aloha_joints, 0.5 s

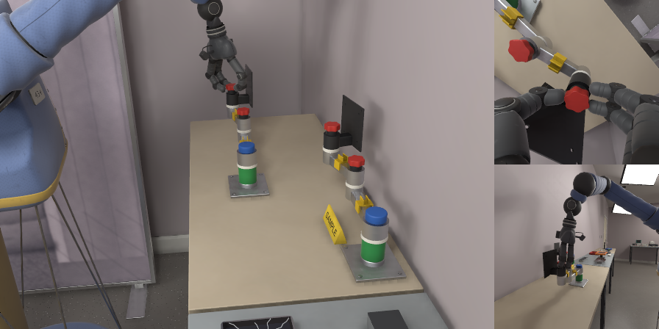R joints 125 -3 -113 100 -64 19 69, 687 216 206, 20 -3 -98, -54 83 -14, 34, tips 0 -28 159, 15 27 160, -15 28 160. Torso joints 652. Base. Camera 447 -1354 712, 16 88 -44, 98 -19 -3
[2.184, -0.057, -1.967, 1.748, -1.124, 0.334, 1.207, 0.22, 0.000, -0.028, 0.159, 0.015, 0.027, 0.160, -0.015, 0.028, 0.160, 0.652, 0.000, 0.000, 0.000]

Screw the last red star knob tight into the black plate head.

[2.104, -0.029, -1.870, 1.743, -1.247, 0.272, 2.110, 0.09, 0.000, -0.023, 0.156, 0.015, 0.023, 0.158, -0.015, 0.024, 0.158, 0.651, 0.000, 0.000, 0.000]
